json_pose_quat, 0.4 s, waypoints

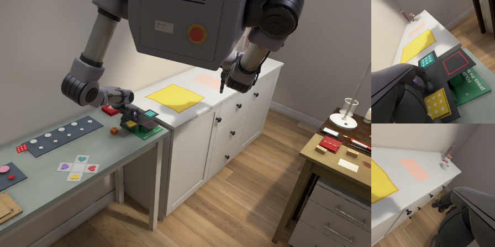R 623 -14 195, 0 0 -100, 100 0 0, 96, tips 15 -12 123, 26 105 124, 5 106 125, -16 106 122, -40 102 103. L 271 345 48, -1 1 -100, -99 16 1, 30, tips 15 -15 108, 24 -77 110, 5 -44 65, -12 -42 58, -28 -39 52. Base. Camera -777 -267 872, 80 25 -55, 36 -93 10
{"right": {"position": [0.623, -0.014, 0.195], "rotation": [0.000, -0.707, -0.707, 0.000], "gripper": 0.096, "thumb": [0.015, -0.012, 0.123], "index": [0.026, 0.105, 0.124], "middle": [0.005, 0.106, 0.125], "ring": [-0.016, 0.106, 0.122], "little": [-0.040, 0.102, 0.103]}, "left": {"position": [0.271, 0.345, 0.048], "rotation": [0.000, -0.647, 0.763, 0.007], "gripper": 0.030, "thumb": [0.015, -0.015, 0.108], "index": [0.024, -0.077, 0.110], "middle": [0.005, -0.044, 0.065], "ring": [-0.012, -0.042, 0.058], "little": [-0.028, -0.039, 0.052]}, "base": [0.000, 0.000, 0.000]}

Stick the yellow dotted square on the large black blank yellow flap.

{"left": {"position": [0.259, 0.350, 0.059], "rotation": [-0.048, -0.644, 0.760, 0.065], "gripper": 0.023, "thumb": [0.016, -0.018, 0.108], "index": [0.024, -0.074, 0.109], "middle": [0.005, -0.043, 0.071], "ring": [-0.011, -0.040, 0.063], "little": [-0.027, -0.037, 0.057]}}
